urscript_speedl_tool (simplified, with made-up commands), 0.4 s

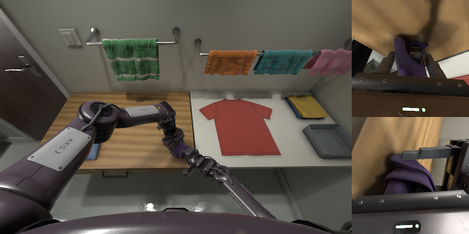R 14 741 351, -64 42 64, -32 -91 28, 17. L 15 737 339, 30 91 -30, 71 0 71, 66. Base. Head 0 52. Camera 1553, 0 79 61, 100 0 0

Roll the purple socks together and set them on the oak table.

right: speedl(in_tool([0.000, 0.002, -0.002, 0.00, 0.00, 0.00]), a=5)
right: rq_move(216)
left: speedl(in_tool([0.000, 0.007, 0.008, 0.01, -0.01, 0.00]), a=5)
left: rq_move(130)
set_base([0.000, 0.000, 0.000])
set_head([0.00, 0.00])
